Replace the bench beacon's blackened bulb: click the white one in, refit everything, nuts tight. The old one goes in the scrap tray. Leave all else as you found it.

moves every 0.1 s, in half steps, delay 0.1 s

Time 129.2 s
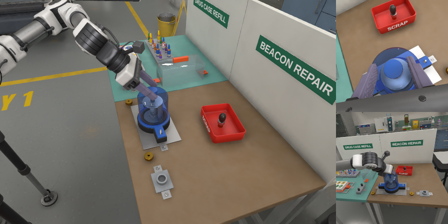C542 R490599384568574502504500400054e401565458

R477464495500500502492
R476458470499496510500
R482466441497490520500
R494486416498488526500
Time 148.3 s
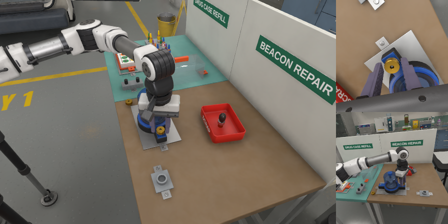C542 R494622363500600500400500498033e434574429

R500500500498388500500
R500500500500388498500
R500500500500388498500
R500500500500388500500
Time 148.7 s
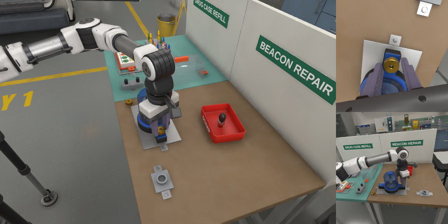C542 R494622363500600500435500424033e434572429

R500500502500388500500
R500500500500388498500
R500500500498388498500e500496500
R500500500498388498500
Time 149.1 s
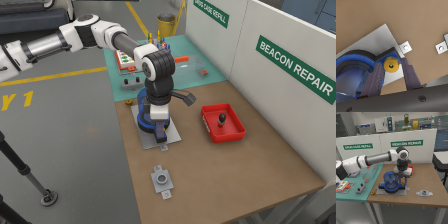C542 R494622363500600500512500401033e434570429

R500500502500390500500
R500498500500390500500
R500498500500388500500
R500500500500388500500
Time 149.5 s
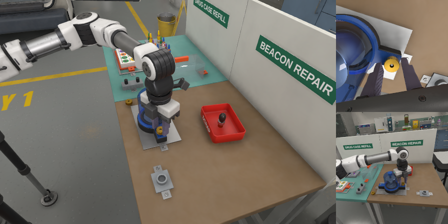C542 R494622363500600500587500451033e433567429

R500500500500388498500
R500500500500388498500e498490500
R500500500498396500500
R500500500498434500500
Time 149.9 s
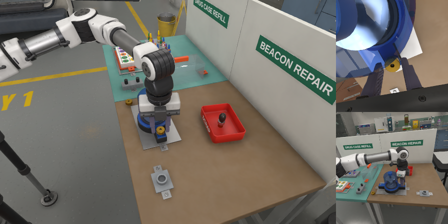C542 R494622363500600500598500520033e433565429

R500500500500476500500
R500500500
R500500500500500500486
hold
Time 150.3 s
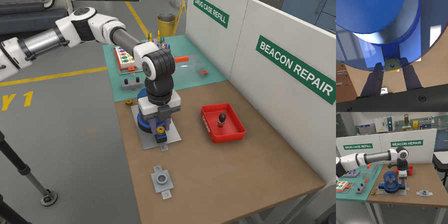C542 R494622363500600500592500539033e433564429

hold
hold
hold
hold
R498500500500546500500
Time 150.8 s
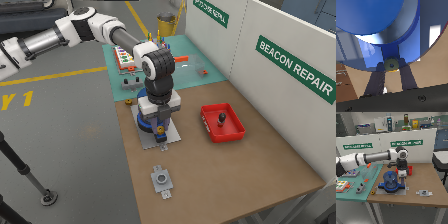C542 R494622363500600500592500540026e432564429

R498500500502594500490
R498500500502612502500
R498500498500612502500
R498500498500612502500
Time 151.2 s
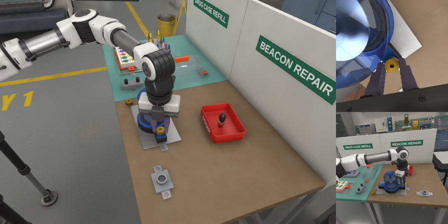C542 R494622363500600500597500477026e433566429

R498500498500614502500
R498500498500614502500e502520502
R498500498500612502500
R498500498500612502500
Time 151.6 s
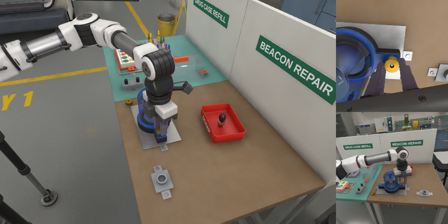C542 R494622363500600500548500412025e433569429

R498500498502614502500
R500500498502614502500
R500500498500612502500
R500500498500612500500
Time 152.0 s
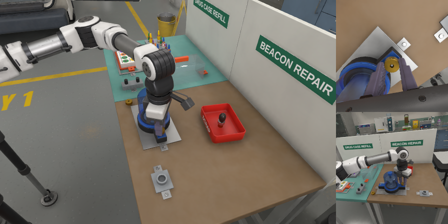C542 R494622363500600500467500406025e434571429

R498500498500612500500
R498500498500612502500e502518500
R498500498500614502500
R498500498500614502500
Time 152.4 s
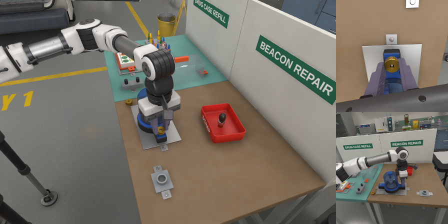C542 R494622364500600500408500460025e434573429

R499500496500612502500
R499500496500612502500
R498500498500614502500
R498500498500614502500
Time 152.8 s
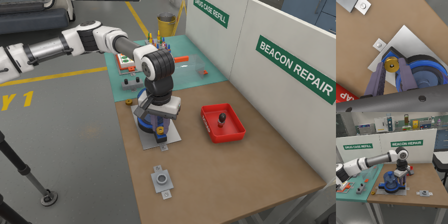C542 R494622364501600500409501541025e434575429

R498500498502612502500
R498500498502612502500
R498500498502614502500e505510495
R498500498502614502500
